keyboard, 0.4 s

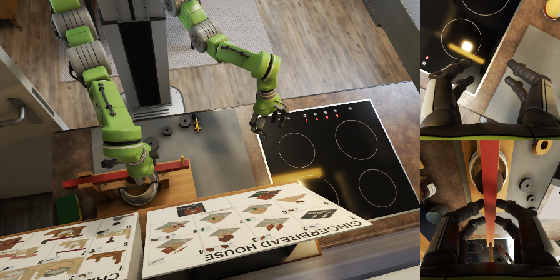R -109 829 256, 11 99 6, -23 -3 97, 14, tips 19 -15 146, 18 16 146, -18 15 146, -18 -15 146. L 291 908 449, 26 90 -35, -80 0 -60, 61, tips 18 39 147, 18 -38 147, -18 -39 147, -18 38 147. Base. Camera 1057, 8 91 40, 100 -9 0

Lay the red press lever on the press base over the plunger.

R> f1 z6 thumb 0 -12 3 index 0 18 6 middle 0 18 7 ring 0 -17 6 L> x1
